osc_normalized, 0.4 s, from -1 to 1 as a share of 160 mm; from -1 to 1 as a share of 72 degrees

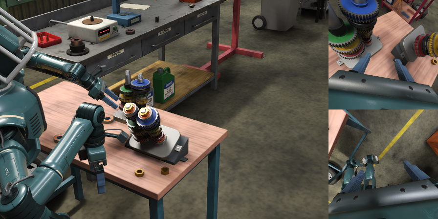R 279 -348 224, -1 0 -100, 0 -100 0, 110. L 470 273 146, 69 -21 -69, -28 -96 2, 70. Base. Camera 150 -1395 985, 27 84 -46, 95 -32 -2

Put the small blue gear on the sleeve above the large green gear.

[0.000, 0.000, 0.000, 0.000, 0.000, 0.000, -1.00, -0.210, -0.033, -0.090, 0.002, -0.003, -0.224, -0.27, 0.000, 0.000, 0.000]
